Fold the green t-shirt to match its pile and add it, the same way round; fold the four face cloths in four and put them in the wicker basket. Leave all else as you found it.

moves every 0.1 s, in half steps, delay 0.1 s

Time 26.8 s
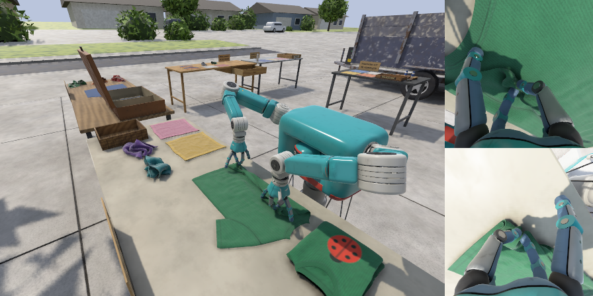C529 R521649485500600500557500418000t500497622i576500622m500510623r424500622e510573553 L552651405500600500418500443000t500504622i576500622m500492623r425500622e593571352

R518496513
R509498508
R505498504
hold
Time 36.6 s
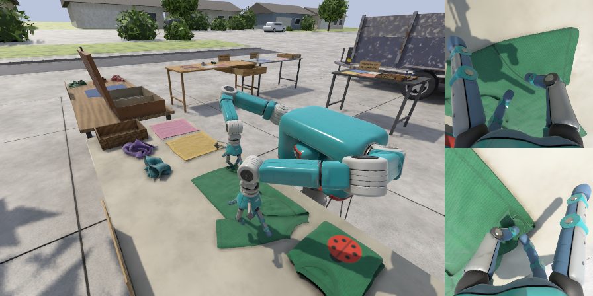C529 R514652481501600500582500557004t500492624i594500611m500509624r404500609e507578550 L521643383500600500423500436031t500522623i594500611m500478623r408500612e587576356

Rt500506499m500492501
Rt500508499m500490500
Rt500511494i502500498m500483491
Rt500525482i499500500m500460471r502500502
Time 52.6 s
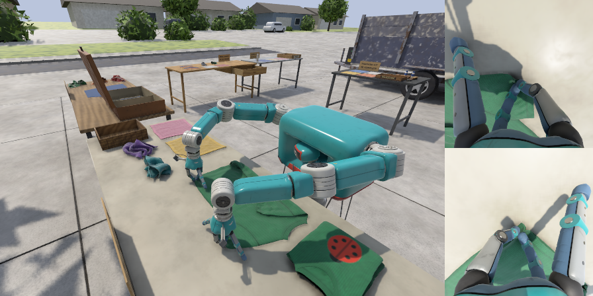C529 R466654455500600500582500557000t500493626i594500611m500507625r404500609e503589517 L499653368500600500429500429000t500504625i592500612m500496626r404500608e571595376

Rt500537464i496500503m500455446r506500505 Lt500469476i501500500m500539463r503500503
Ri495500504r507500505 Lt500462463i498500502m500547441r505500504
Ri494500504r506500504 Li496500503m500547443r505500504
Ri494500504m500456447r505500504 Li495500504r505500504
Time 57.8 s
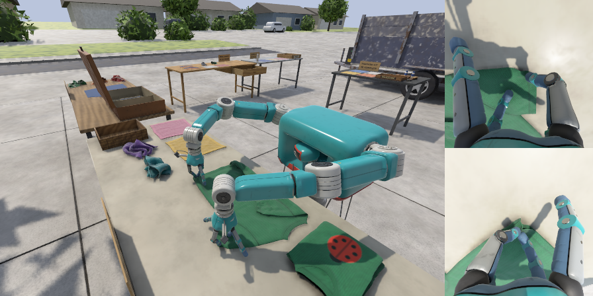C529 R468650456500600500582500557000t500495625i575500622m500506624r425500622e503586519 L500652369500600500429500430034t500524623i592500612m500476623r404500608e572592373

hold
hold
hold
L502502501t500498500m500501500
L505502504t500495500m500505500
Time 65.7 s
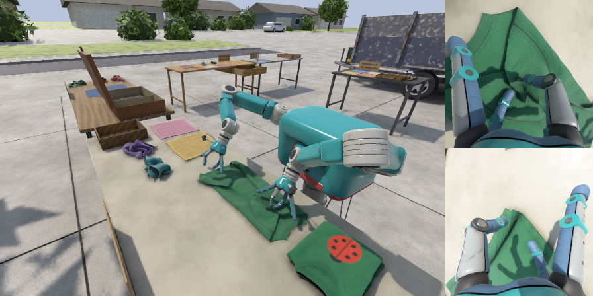C529 R484642467454583468568556548050t500468623i593500611m500532623r404500609e509578553 L551649404457585469430447451027t500520623i593500611m500480623r406500611e588562363

R488492490509500486500e497486476 L518502513519500474500i502500498
R488494487509500486500i502500498 L518502513519500474500
R486496488509500486500 L520502514519500474500
R485494487510500488500i502500498 L520504514518500476500i502500498
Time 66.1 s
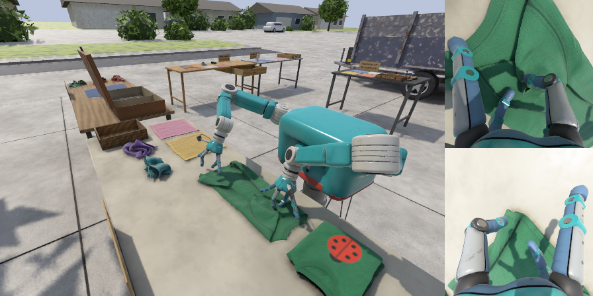C529 R481641464463589474573545551050t500468623i592500612m500532623r404500609e508575548 L555650407475595482422469445027t500520623i592500612m500480623r407500611e592563358

R485494487510500488500i502500498 L521502515518500476500e503512490
R486494486509500486500i502500498 L523502516516500477500i504500496
R485494487509500486500 L524500518510500485500
R485496487509500486500 L527500518505500491500
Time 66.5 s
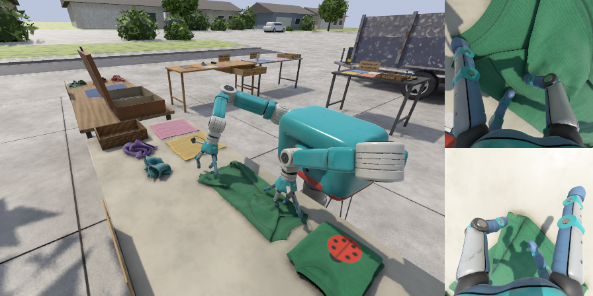C529 R478641461473594481577533554050t500468623i590500613m500532623r404500609e506576541 L560651411493600495418491443027t500520623i591500613m500480623r407500611e593566355

R486496488507500488500i504500497 L529498519505500494500
R489498488509500489500 L527498520505500494500
R491508489508500491500 L523494516
R494516492505500491500i503500497 L518488513501500498500
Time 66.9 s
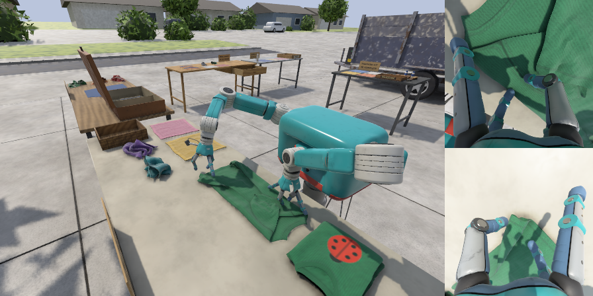C529 R475641459482598488580522556050t500468623i592500612m500532623r404500609e505577534 L565652415499600499418499443027t500520623i592500612m500480623r407500611e592567355

R495518496504500493500i503500497 L517478511
R497518497504500495500i503500497 L514470509
R498514499 L509472505
R498506499501500498500 L506478505
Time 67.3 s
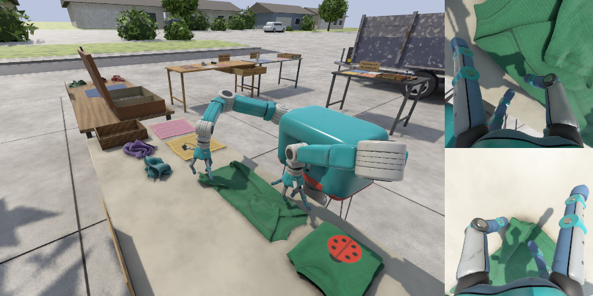C529 R473645457488599491581515557050t500468623i593500612m500532623r404500609e504580530 L569648417499600500418499443027t500520623i592500612m500480623r407500611e593564356

R500500500 L503488503
hold
hold
R500498500m500499500
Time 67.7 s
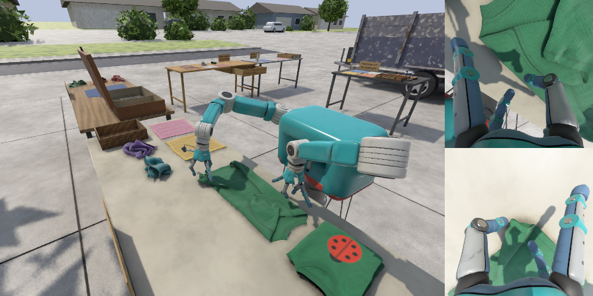C529 R473646457489599492581514557050t500468623i593500611m500532623r404500609e503581529 L569645417499600500418500443027t500520623i592500612m500480623r407500611e594563356

R498500499503500497500t500505500m500495500
R498504496506500492500
R498508493508500491500t500505500m500495500
R498508493507500488500t500501500i503500497m500498500
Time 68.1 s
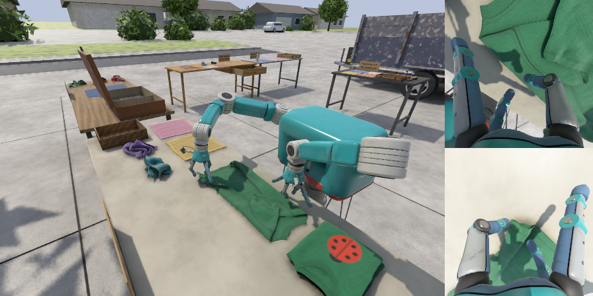C529 R473648456492600495582509557042t500472623i593500611m500528623r404500609e503581526 L569645417500600500418500443027t500520623i592500612m500480623r407500611e594563356

R498508493507500488500t500509497i502500498m500485495r502500502
R500506494505500491500t500502500i503500497m500498500r499500500
R500502497t500509497i502500498m500487495r502500501
R500496500501500498500t500498502i502500498m500505502r500500499
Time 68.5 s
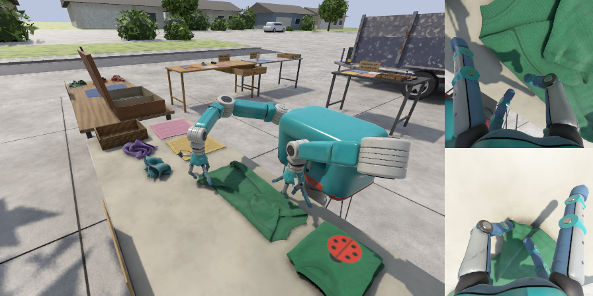C529 R472650455500600499582500557030t500477622i593500612m500520622r404500609e503584521 L569645417500600500418500443027t500520623i592500612m500480623r407500611e594563356

R502496501r498500498
Ri504500496r497500497
hold
R502500501t500499500r497500497
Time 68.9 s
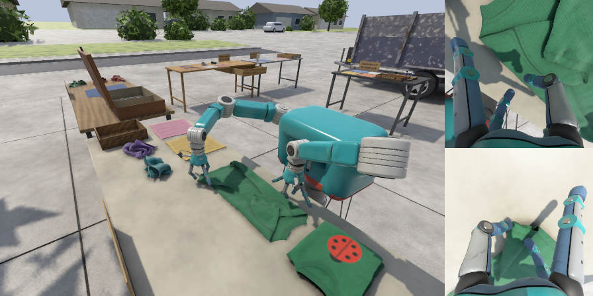C529 R472650455501600500582500557034t500476623i592500613m500524623r407500611e503585520 L569645417500600500418500443027t500520623i592500612m500480623r407500611e594563356

R500506500
R500512500
R502516501
R502516501
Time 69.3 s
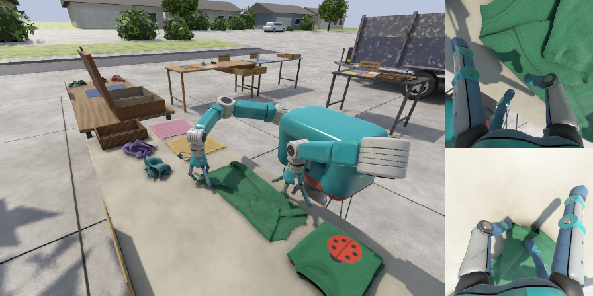C529 R472652455500600500582500557035t500475623i592500612m500524623r407500611e503586520 L569645417500600500418500443027t500520623i592500612m500480623r407500611e594563356

R502514501
R502508501
hold
hold
Rm500502501
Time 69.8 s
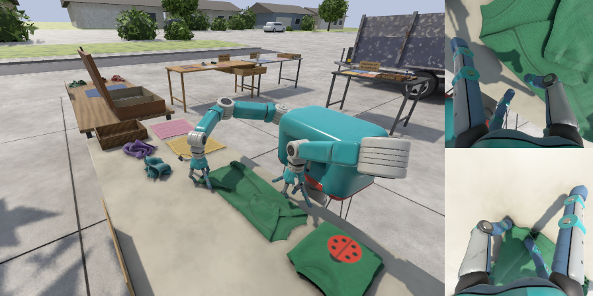C529 R472655455501600500582500557035t500475623i592500612m500523623r407500611e503587520 L569645417500600500418500443027t500520623i592500612m500480623r407500611e594563356

Rt500506500m500496501r497500497
hold
Rt500506500
Rt500506500m500495500
Rt500506500m500495500
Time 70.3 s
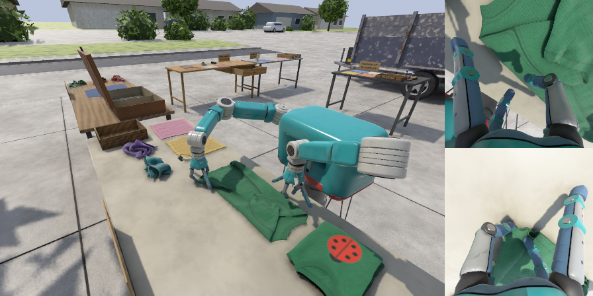C529 R472655455501600500582500557024t500482623i592500612m500519623r407500612e503587519 L569645417500600500418500443027t500520623i592500612m500480623r407500611e594563356

Rt500506500m500495500
Rt500506499m500496500
Rt500506499m500496500
Rt500505500m500496501
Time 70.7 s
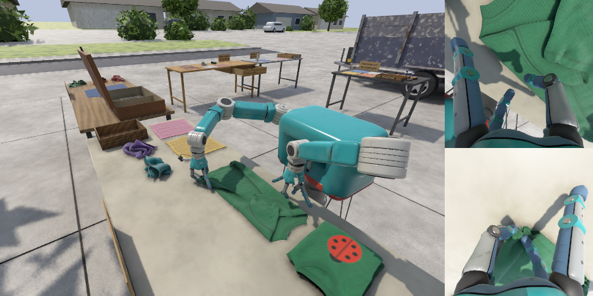C529 R472655455501600500582500557011t500489623i592500612m500514623r407500612e503587519 L569645417500600500418500443027t500520623i592500612m500480623r407500611e594563356

Rt500504500m500496500
Rt500504500m500495500
Rt500505500m500495500
Rt500505500m500495500
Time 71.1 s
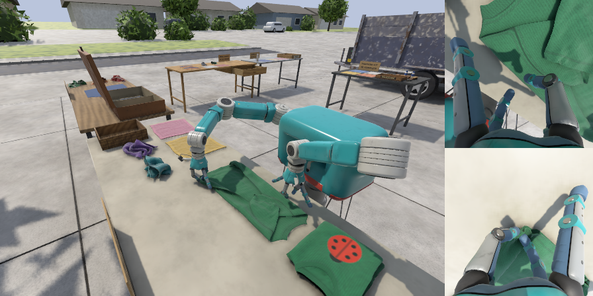C529 R472655455501600500582500557003t500493624i592500612m500510623r407500612e503587520 L569645417500600500418500443027t500520623i592500612m500480623r407500611e594563356

Rt500506500m500494500
Rt500506498m500497498
Rt500510494i503500497m500487493r497500498
Rt500516490i501500500m500479487r501500500
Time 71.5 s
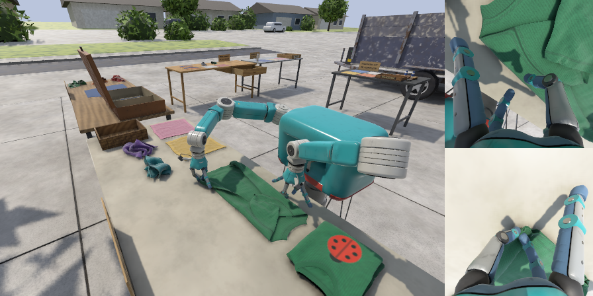C529 R472654455500600500582500557001t500495625i592500612m500509625r407500612e503587520 L569645417499600500418500443027t500520623i592500612m500480623r407500611e594563356

Rt500518489i497500502m500475485r503500503
Rt500518489i496500503r505500504
Ri495500504r505500504
Ri494500504r506500504
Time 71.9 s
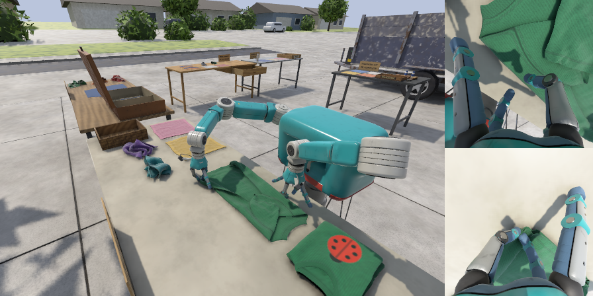C529 R472654455500600500582500557000t500495625i589500614m500509624r410500614e503587520 L569645417500600500418500443027t500520623i592500612m500480623r407500611e594563356

Rr505500504
Rr505500503
Ri496500502r505500503
Ri495500503r503500502
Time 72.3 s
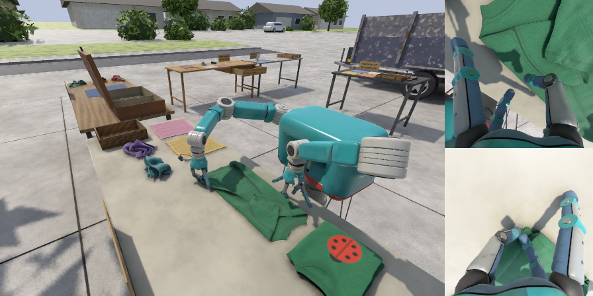C529 R472654455500600500582500557000t500495625i584500618m500509625r416500618e503587520 L569645417500600500418500443027t500520623i592500612m500480623r407500611e594563356

Rr503500502
Ri496500502r502500501
Ri498500501r501500500
hold
Ri499500500r501500500
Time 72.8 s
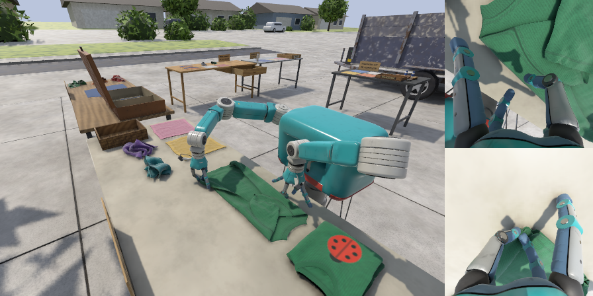C529 R472654455500600500582500557000t500495625i578500621m500509625r420500620e503587520 L569645417500600500418500443027t500520623i592500612m500480623r407500611e594563356

Rr503500501
Ri498500500
Ri498500501r504500502
hold
Rr502500501
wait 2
R502492501499500504500
R505482504495500509500
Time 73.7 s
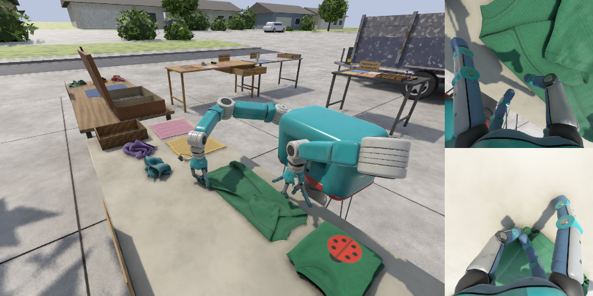C529 R472654455500600500582500557000t500495625i575500622m500509625r425500622e503587520 L569645417500600500418500443027t500520623i592500612m500480623r407500611e594563356

R506468508490500515500
R508458512486500520500
R511464515485500521500e507464550
R514474514484500523500
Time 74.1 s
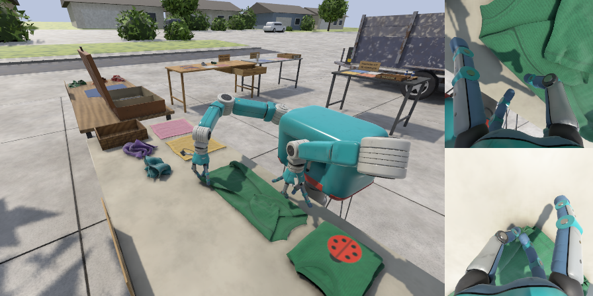C529 R473649457490599493581512557000t500495625i575500622m500508625r425500622e503582527 L569645417500600500418500443027t500520623i592500612m500480623r407500611e594563356

R517482517485500521500
R519486518486500520500
R516490516489500517500
R511494509491500511500
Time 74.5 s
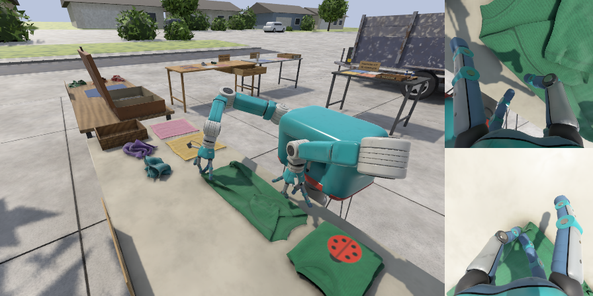C529 R476645460474595482578531554000t500495625i575500622m500508624r425500622e505577538 L569645417500600500418500443027t500520623i592500612m500480623r407500611e594563356

R506498505496500505500
R503498503
hold
hold
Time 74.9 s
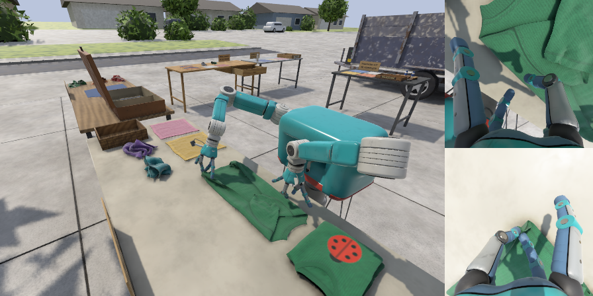C529 R477645461469593479576537553000t500495625i575500622m500508624r425500622e506577541 L569645417500600500418500443027t500520623i592500612m500480623r407500611e594563356

R503496503497500503500
R505498504495500506500
R508500509493500512500
R512500513490500515500
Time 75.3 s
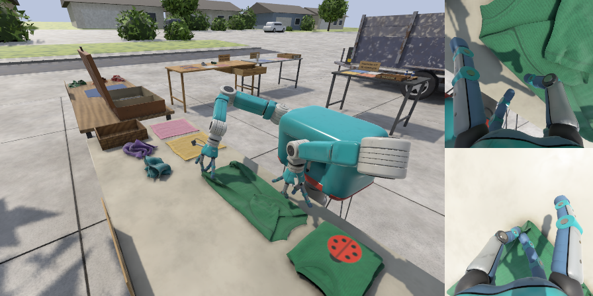C529 R477645461466591476575541552000t500495625i575500622m500508624r425500622e506577543 L569645417500600500418500443027t500520623i592500612m500480623r407500611e594563356

R518502515487500518500
R520504517486500520500
R523506516486500520500
R524508518487500518500
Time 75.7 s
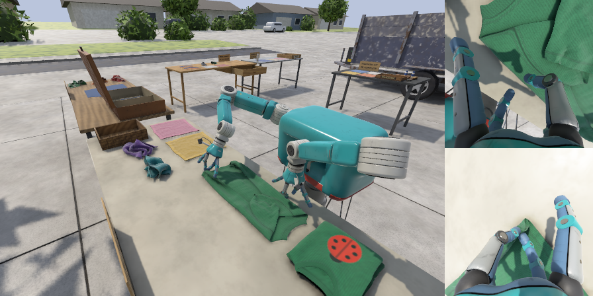C529 R481646464454583468568556548000t500495625i575500622m500508624r425500622e507578549 L569645417500600500418500443027t500520623i592500612m500480623r407500611e594563356

R526514519487500518500
R524516518487500518500
R520514514491500514500
R515508510495500509500
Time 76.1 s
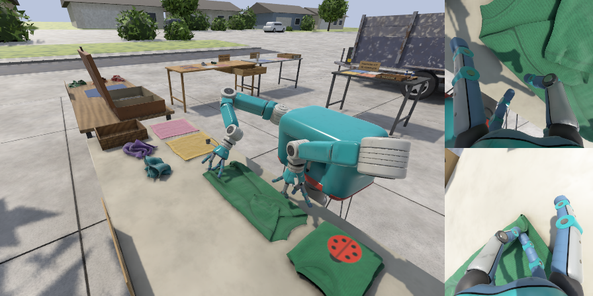C529 R486649468444573460560568542000t500495625i575500622m500508624r425500622e508582555 L569645417500600500418500443027t500520623i592500612m500480623r407500611e594563356

R509502505
R503500503
hold
hold
R505498504
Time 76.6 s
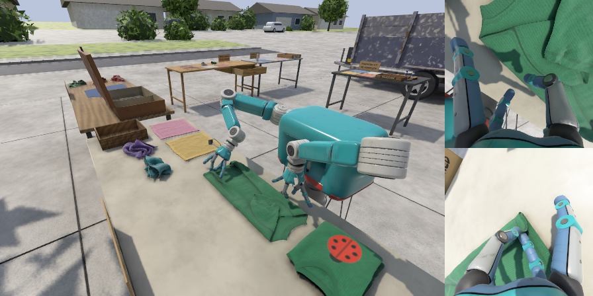C529 R487650469442571459558571541000t500495625i575500622m500508624r425500622e508584557 L569645417500600500418500443027t500520623i592500612m500480623r407500611e594563356

R509498505
R510500506e501496498
R509500508
hold
